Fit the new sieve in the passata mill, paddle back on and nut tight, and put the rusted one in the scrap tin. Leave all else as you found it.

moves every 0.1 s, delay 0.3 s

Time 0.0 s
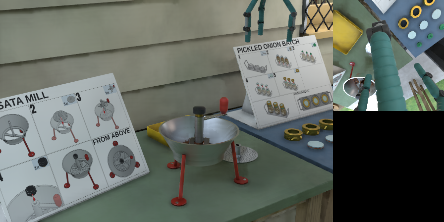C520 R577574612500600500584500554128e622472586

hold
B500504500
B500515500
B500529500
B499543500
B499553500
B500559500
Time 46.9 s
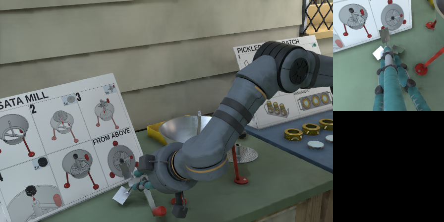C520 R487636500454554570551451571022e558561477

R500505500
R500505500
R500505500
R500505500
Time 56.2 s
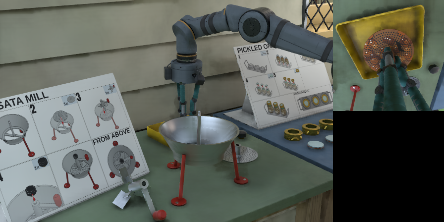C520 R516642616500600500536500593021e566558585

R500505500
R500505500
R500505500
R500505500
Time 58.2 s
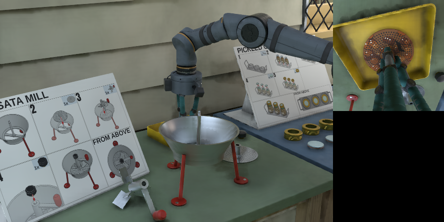C520 R516651616500600500536500593021e565562586

hold
hold
hold
hold
hold
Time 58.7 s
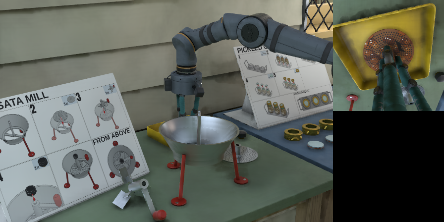C520 R516651616500600500536500593031e565562585

R501490500500500500513
R501480500
R502477499
R505479495
R514484488
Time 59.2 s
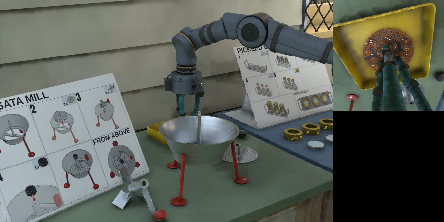C520 R516649616500600500536500593033e565561585

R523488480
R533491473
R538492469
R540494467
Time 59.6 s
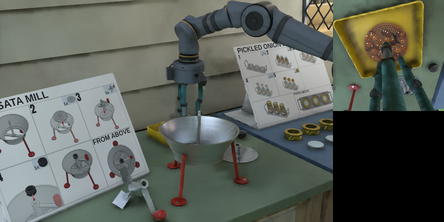C520 R519641613500600500536500593046e568551584

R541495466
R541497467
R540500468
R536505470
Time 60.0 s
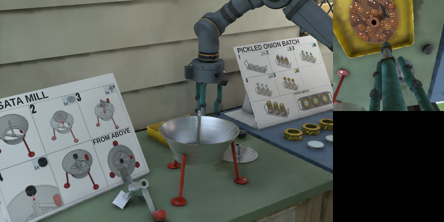C520 R534637601499600501536500593046e579532577

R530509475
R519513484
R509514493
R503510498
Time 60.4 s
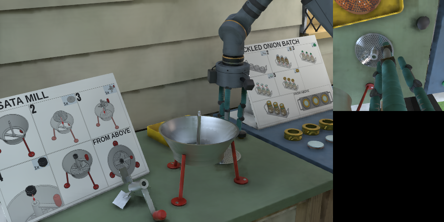C520 R551637588499600501536500593046e589521570

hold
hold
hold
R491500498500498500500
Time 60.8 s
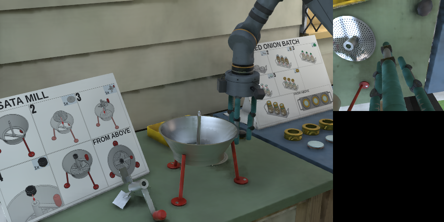C520 R556642583500600500536500593046e589521569

R481499495500496500500
R470500492500494500500
R463501491500493500500
R460505491500493500500
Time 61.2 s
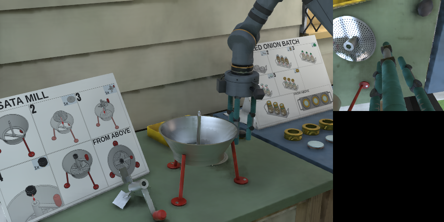C520 R554642583500600500534500594046e587522569

R461508491500492500500
R472513493500494500500
R485517497500496501500
R494517500
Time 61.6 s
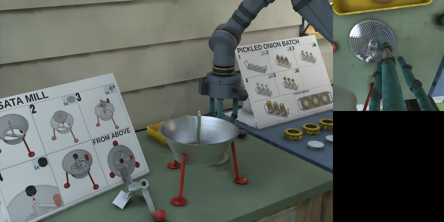C520 R540643580500600500526500597046e579527566

R498514500
R500508500
hold
hold
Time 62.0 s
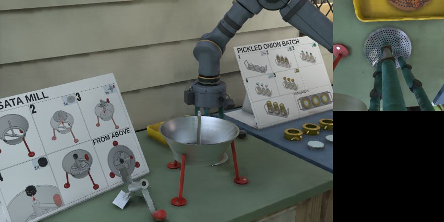C520 R532649578501600500519500598046e571534566

R500499500500500500469
hold
hold
hold
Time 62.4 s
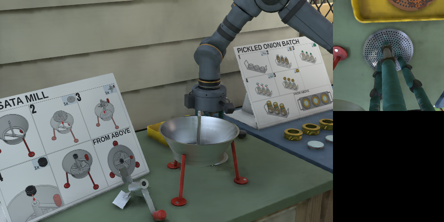C520 R532651578500600500520500598046e571535566

hold
hold
hold
R500500500500500500492
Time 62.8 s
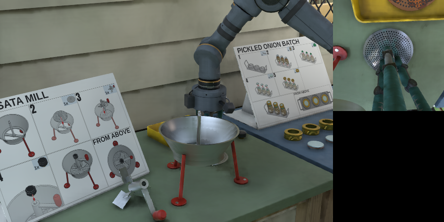C520 R532651578500600500519500598023e571535566

hold
hold
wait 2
R500490501
R501478503
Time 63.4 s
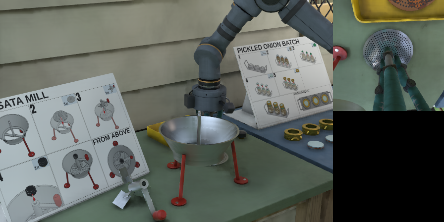C520 R532651578500600500520500598021e571535566

R502464506
R502455508
R502450508
R501447507
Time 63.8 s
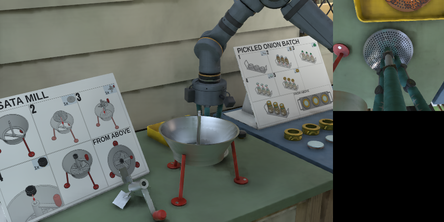C520 R532645578500600500519500598021e573532566

R501446503500501499500
R500447498500502499500
R497450487500502500500
R494453475500502500500
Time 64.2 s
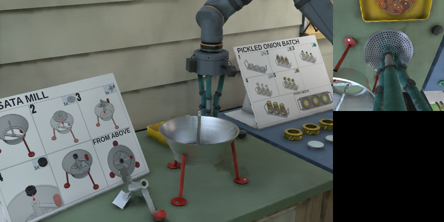C520 R533623582500600500520500598021e582524564

R491463462
R489474454500502499500
R487481448500502499500
R488484447500502499500
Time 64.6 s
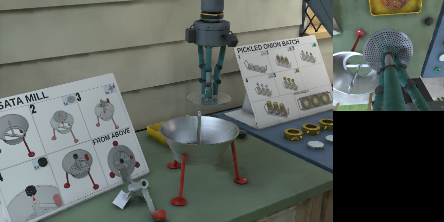C520 R532602575499600500523500597022e587518559

R488487447
R489491450500502500500
R491500459
R493508470
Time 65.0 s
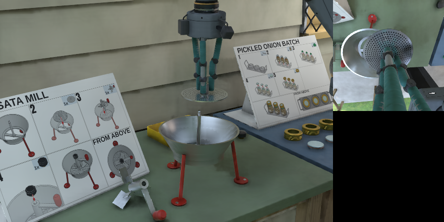C520 R527594553500600500526500597021e585516548

R496513485499501500500
R498513495
R500509500
hold
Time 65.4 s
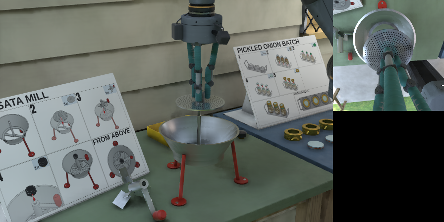C520 R523595537500600501527499596021e582517539

hold
hold
hold
R500502500
R500504501
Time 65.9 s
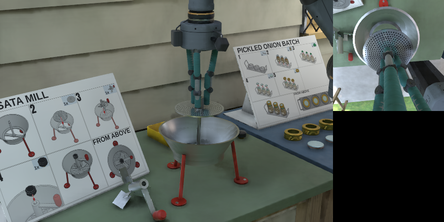C520 R523598537500600500528500596021e581517538

R500505501
R500505500
R500505500
R500505500
R501506500
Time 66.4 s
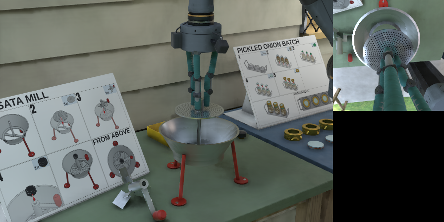C520 R523599537500600500528500596021e581517538

R500506500
R500505500
R500505500
R500505500
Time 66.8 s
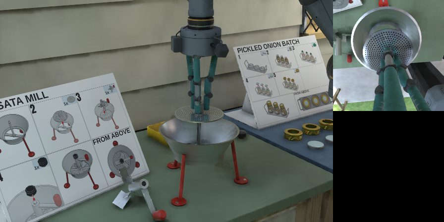C520 R523602537500600500528500596021e581518539

R500504500
R500503500
hold
hold
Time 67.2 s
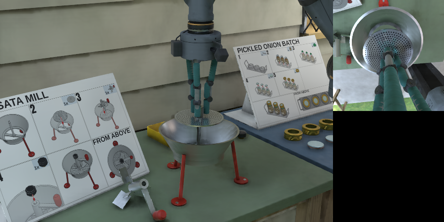C520 R523605537500600500528500596021e580518539

hold
R501508500
R500518500
R500527500
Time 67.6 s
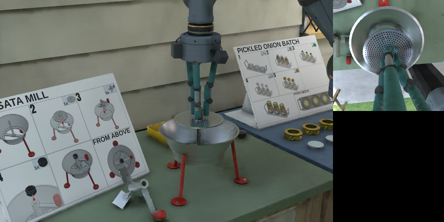C520 R523605537500600500528500596021e580518539

R500530500
R500530500
R500529500
R500523500
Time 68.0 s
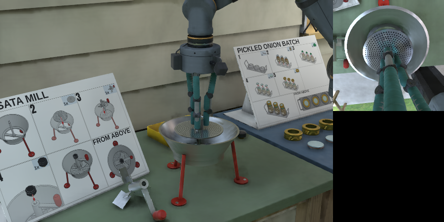C520 R523614537500600500528500596021e578520539

R500516500
R501512500
R501510500
R500506500
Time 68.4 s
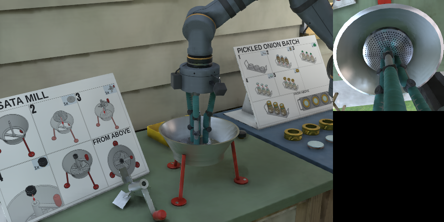C520 R523625537500600500528500596021e574523539

hold
hold
R500500500
hold
hold
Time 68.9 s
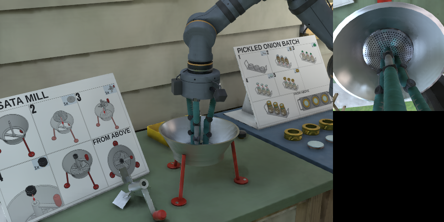C520 R523629537500600500528500596021e573524539

hold
R500500500500500500511
hold
hold
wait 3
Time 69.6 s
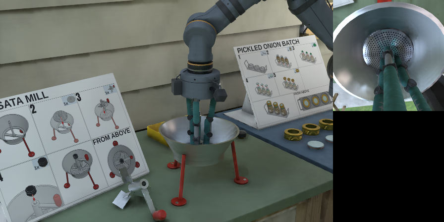C520 R523629537500600500528500596032e573524539

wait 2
R500490500500500500509
R500478500
R500465500
R500456500
R500452500
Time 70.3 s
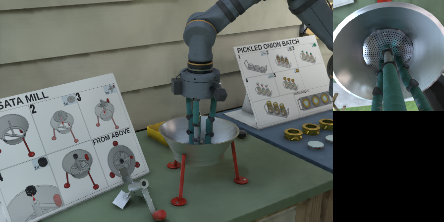C520 R523627537500600500528500596033e574523539

R500453499501500500504
R497460495504500502500
R494469488507501504500
R487486476511501506500
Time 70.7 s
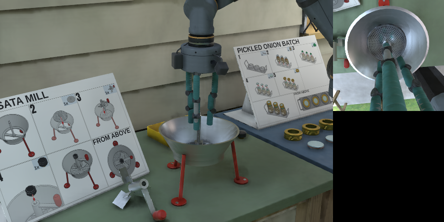C520 R523609537499600500528500596042e580519539

R481501465515501508500
R477513458517502510500
R476519456517502511500
R476523457517501512500
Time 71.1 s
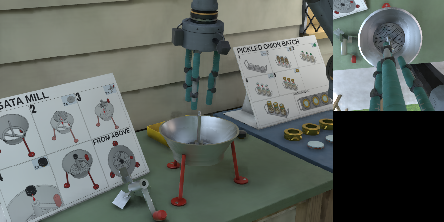C520 R519597530492599512529491595046e582516528

R476525457518501513500
R476527457518501513500
R476529458518501513500
R477533463517501513500
